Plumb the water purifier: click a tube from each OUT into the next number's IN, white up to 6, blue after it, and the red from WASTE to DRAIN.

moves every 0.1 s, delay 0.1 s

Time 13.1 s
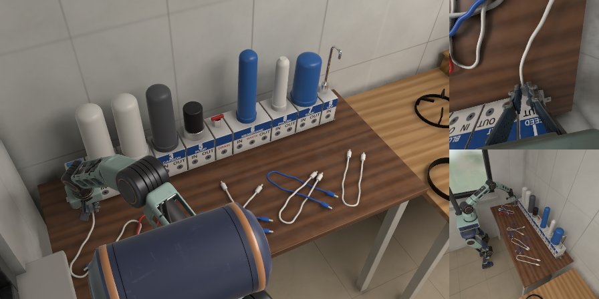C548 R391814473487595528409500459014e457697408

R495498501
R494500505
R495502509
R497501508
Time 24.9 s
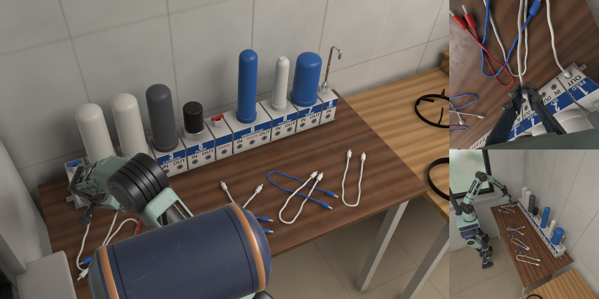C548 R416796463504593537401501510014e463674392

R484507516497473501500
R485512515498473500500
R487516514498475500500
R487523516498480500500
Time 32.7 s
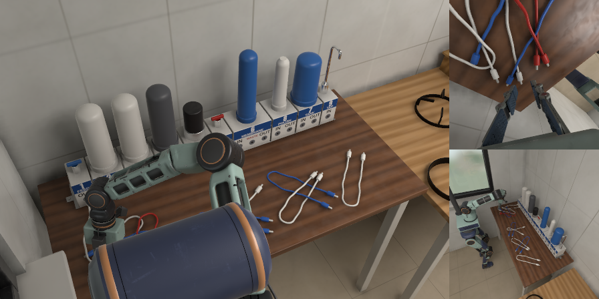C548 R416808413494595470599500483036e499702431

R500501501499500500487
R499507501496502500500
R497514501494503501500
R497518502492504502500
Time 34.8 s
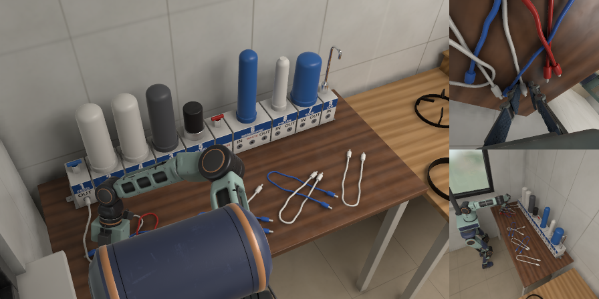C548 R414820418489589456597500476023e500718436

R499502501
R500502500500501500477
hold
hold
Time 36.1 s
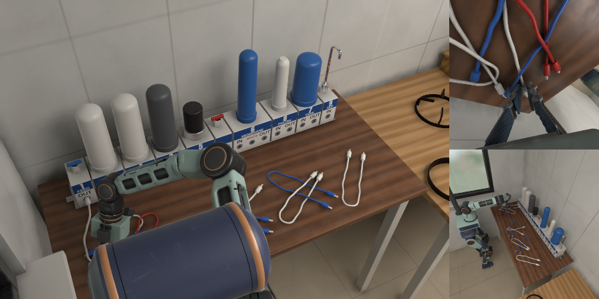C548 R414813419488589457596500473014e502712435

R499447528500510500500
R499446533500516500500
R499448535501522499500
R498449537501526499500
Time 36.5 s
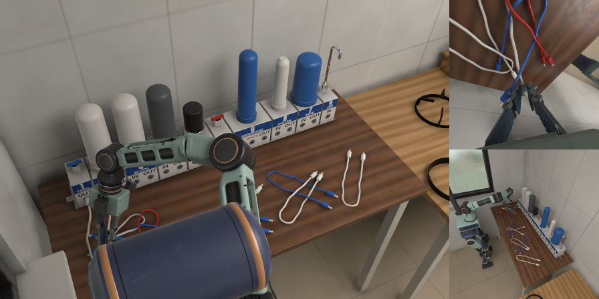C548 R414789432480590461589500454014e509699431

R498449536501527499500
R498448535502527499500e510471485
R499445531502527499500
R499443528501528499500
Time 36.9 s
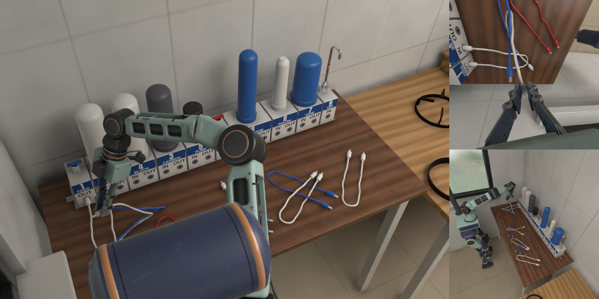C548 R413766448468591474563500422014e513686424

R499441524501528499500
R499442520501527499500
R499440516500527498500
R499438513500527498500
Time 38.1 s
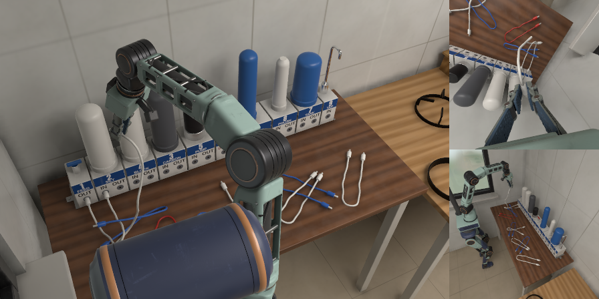C548 R439716462471594520443500418014e517651381

R502560508499527497500
R488560510499526499500
R481561511499522499500
R479561512499517500500e478520537
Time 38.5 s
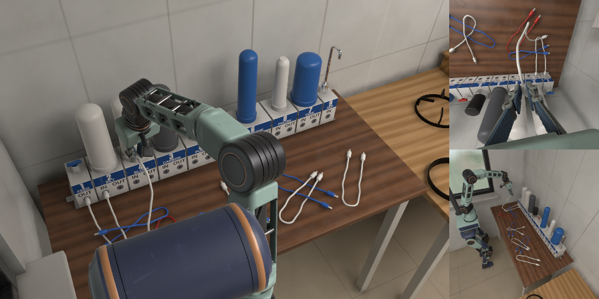C548 R439742465483595527415500447014e510654388

R478562513500511500500e478523538
R479562513500505500500
R478561512
R478562513
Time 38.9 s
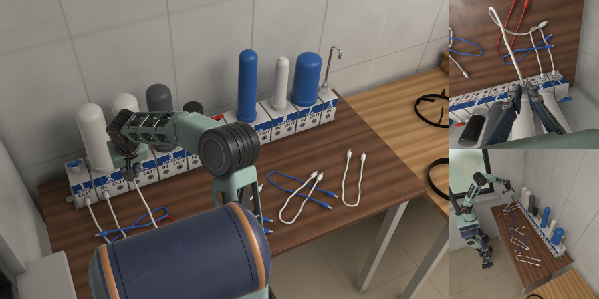C548 R430770470488595528409500459014e500665404

R479563514
R479560514
R481554515e476537524
R484547516e480536521
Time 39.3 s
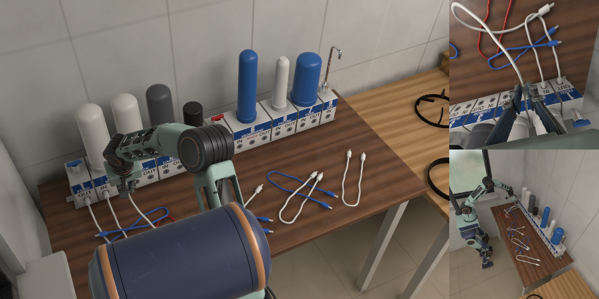C548 R422796476488595528409500459014e488681417

R487536517e485531516
R489527517e488528513
R492517515e492520509
R495509512e496513506
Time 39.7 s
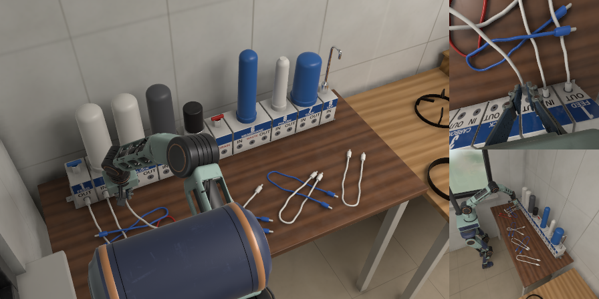C548 R417811484487595528409500459014e483693423

R497503506e498507503
R499501502
hold
hold
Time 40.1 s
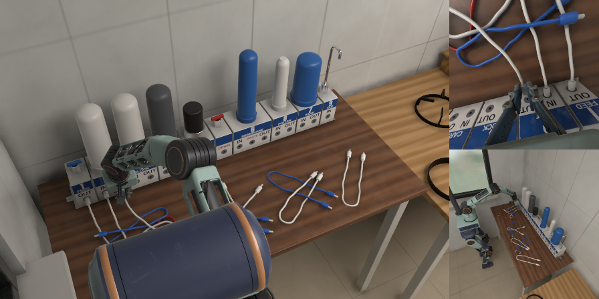C548 R416812486487595528409500459014e483695423

hold
hold
hold
R499501502
R498501504
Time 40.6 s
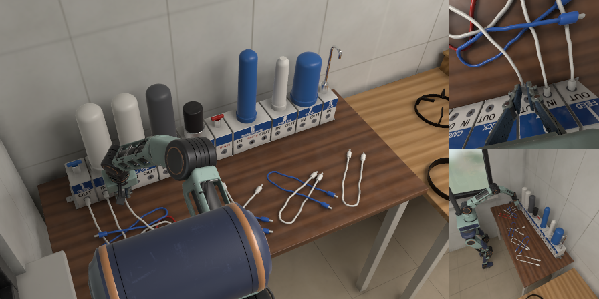C548 R416812486487595528409500459014e482695424

R497500504
R498499503
R498499503
R498499504
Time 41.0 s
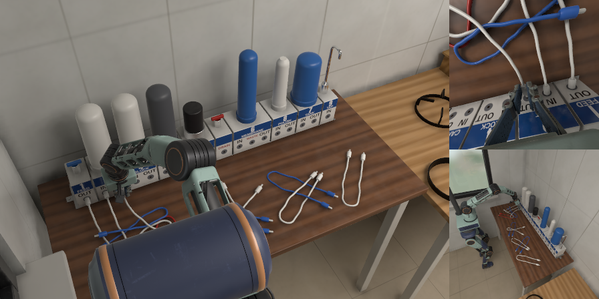C548 R415812488487595528409500459014e482697424

R497499505
R498500505
hold
hold
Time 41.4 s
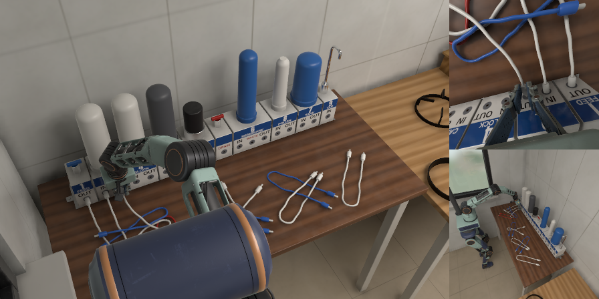C548 R414812489487595528409500459014e482698425

R497499506502500501500
R496498509
R495497510502500501500
R495496512
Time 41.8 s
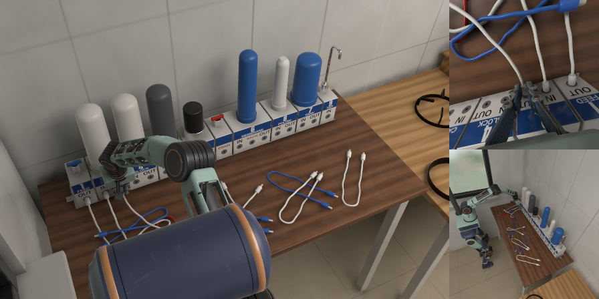C548 R413812490487595528409500459014e481699425

R494496514503500502500
R494496513504500502500
R494496513
R495498510
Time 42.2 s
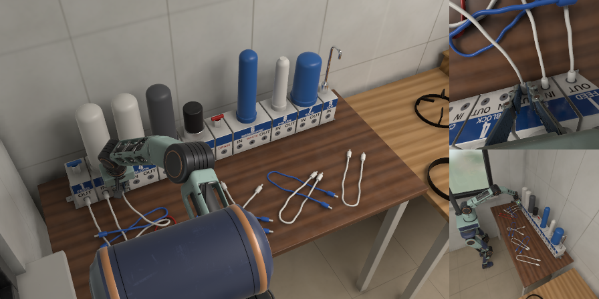C548 R413811492487595529409500458015e481700425

R498500505502501501500
R500501501501501501500
R501502498500500500500
R502503496
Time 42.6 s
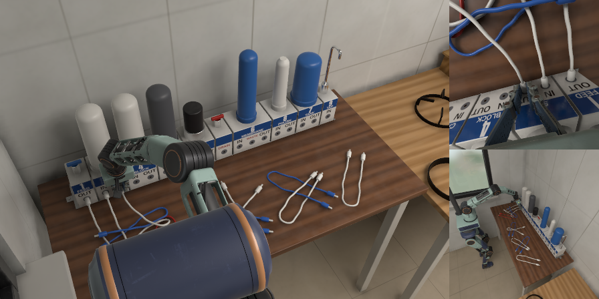C548 R413811492487595530409500459014e481699425

hold
R502502496
R502502496498500499500
hold
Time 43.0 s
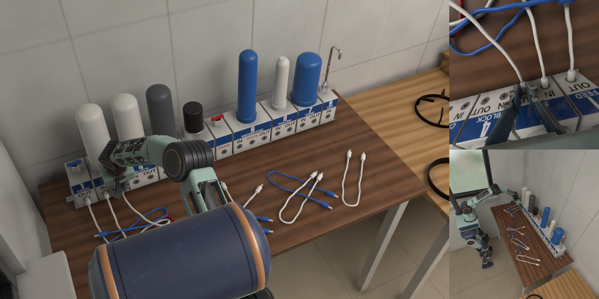C548 R413811492486594530409500459014e481698425

hold
R501501498
R500501501498500499522
R500500501
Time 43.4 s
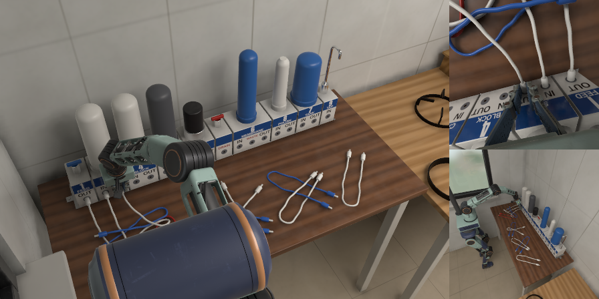C548 R413811492487595529409500459014e481699425

hold
hold
hold
hold
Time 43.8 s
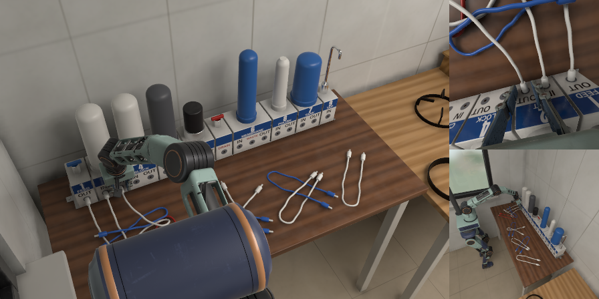C548 R413811492487595528409500459037e481700425

R500499500
R502491496
R504480490
R508469481499500499500
R513462474497500498500e518467487
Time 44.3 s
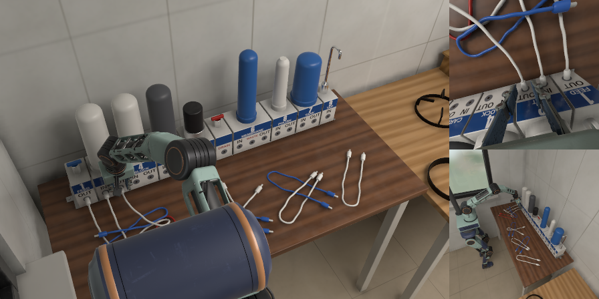C548 R414803488487595528409500459037e483691422

R516460470494500497500
R516461467492500497500
R514465469492500497500
R513468472493500496500
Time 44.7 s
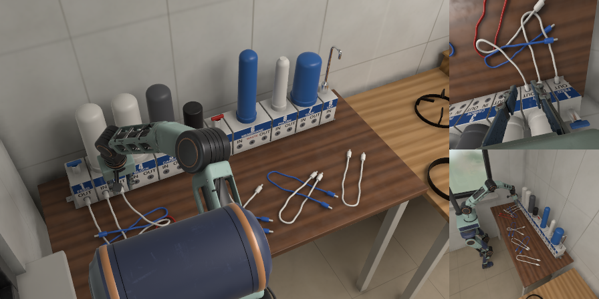C548 R421786474491598519409500459037e492678415

R510475478494500497500
R508481483495500498500
R506487487
R504492492
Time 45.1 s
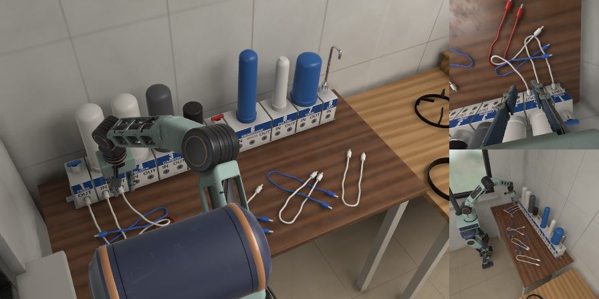C548 R424777466493599513409500459037e495672411

R502495497499500499500
hold
R499501500
hold
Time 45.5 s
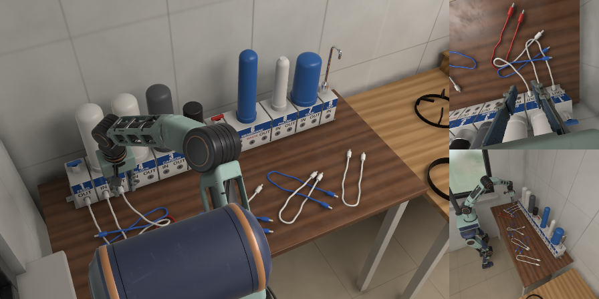C548 R425776465494599513409500459037e495672410

hold
hold
R501507497500495500500
R503514494500488500500
R503515494500481500500
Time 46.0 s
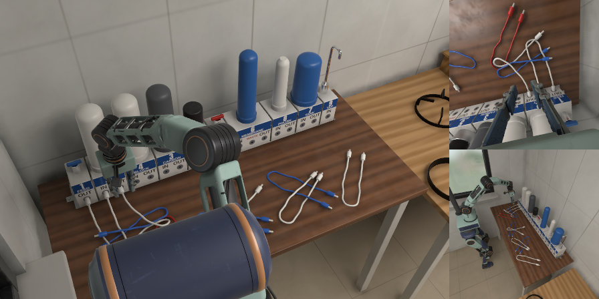C548 R425778464494599512411500454037e496672411

R503515494500474500500e514507511
R503515494500470500500e516509513
R503515494500469500500e515511513
R502515494500469500500e514513513
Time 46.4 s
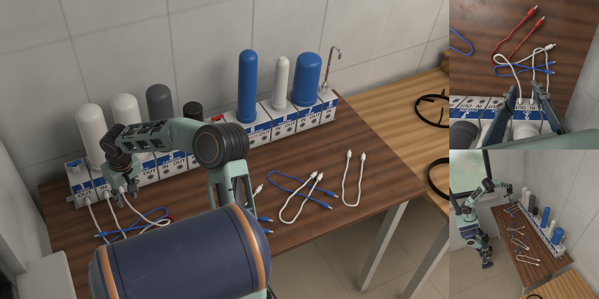C548 R426785461489599509437500423037e502676416

R503515494500468500500e513514514
R503515494500468500500e512515514
R503515494500468500500e511517514
R503516494500468500500e510519514
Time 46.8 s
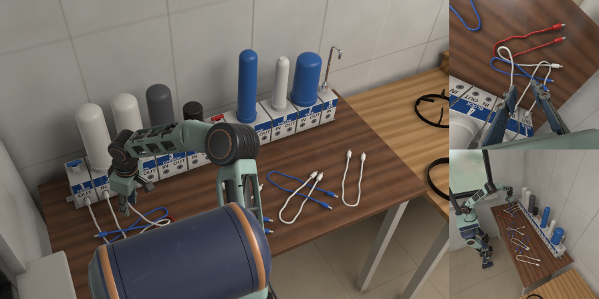C548 R427791459486599503480500402037e508683422

R502515494500468500500e508519513
R502515494500468500500e506520513
R502515494500468500500e505520512
R503515494500469500500e503519511
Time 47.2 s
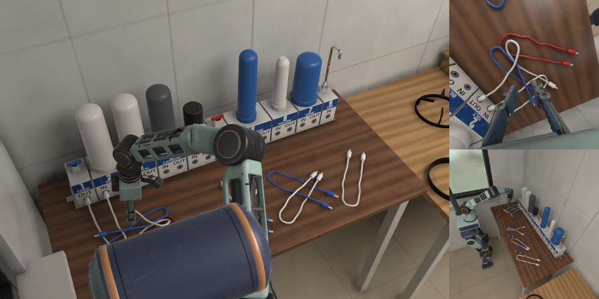C548 R428798456486599496529500404037e511691428

R502515494500469500500e502519510
R501513495500472500500e500518509
R501512496501476500500e499515507
R501512496501480500500e498513506
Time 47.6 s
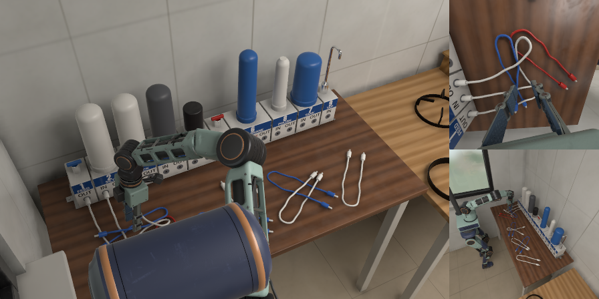C548 R429804454489599490568500426037e511699431

R502512496500484499500
R501510497500490500500
R500509498500495500500
R500506499
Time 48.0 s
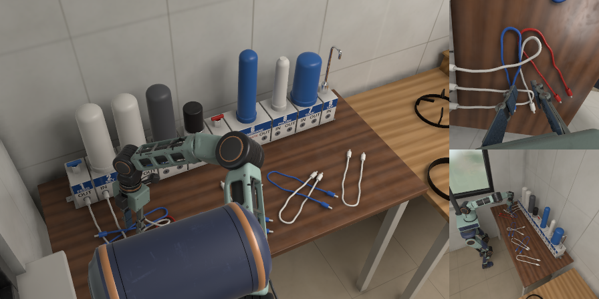C548 R430809452492599489582500442037e510703433

hold
hold
hold
R497509499500500500481
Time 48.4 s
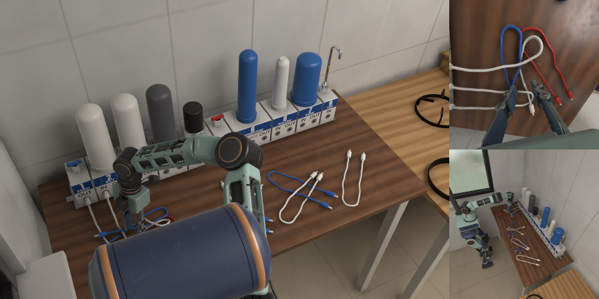C548 R429810452492599489582500443037e510703433

R495518497
R495522497
R498520498
R499515499
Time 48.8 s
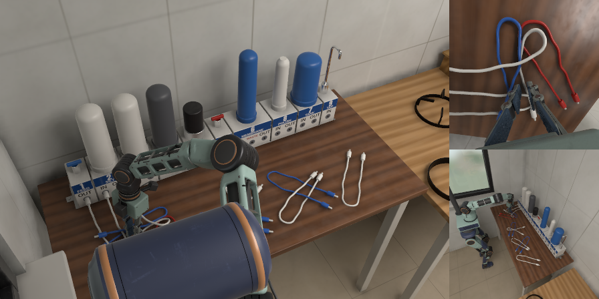C548 R428818451492599489582500443018e507708434

R500510500
hold
R500503501500500500491
R500503501500500500491
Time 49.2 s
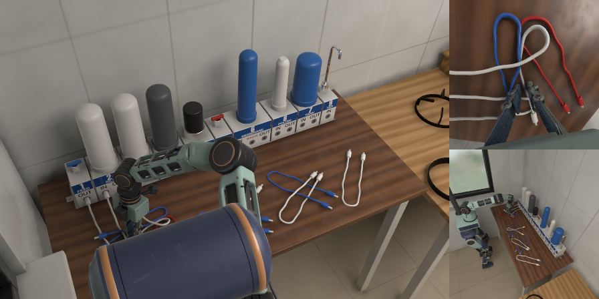C548 R428820451492599488582500443018e506709435

R500503501500500500491
R500503500500500500488
hold
hold
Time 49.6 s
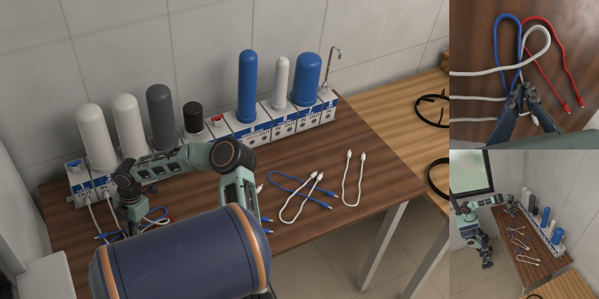C548 R428821451492599489582500443006e506709435

hold
hold
hold
hold
R510499500
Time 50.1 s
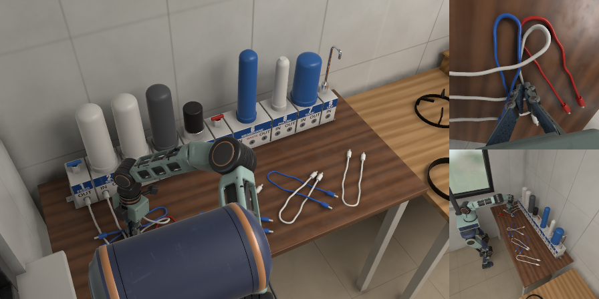C548 R428821451492599489582500443005e506709435

R521496501e521494499
R532493506500501500500e530492498
R538494509500502500500
R540496511500503500500
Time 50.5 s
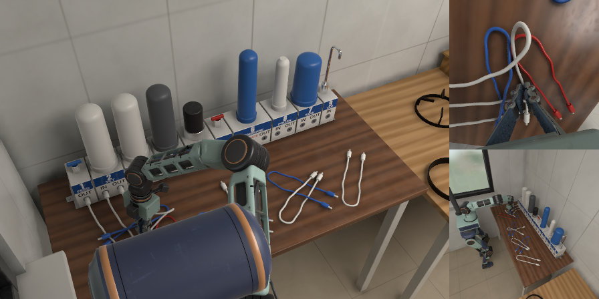C548 R440819453491599489581501441005e517705434

R542498512
R542499514499502499500
R541500514499503499500e530500495
R538501513500503500500
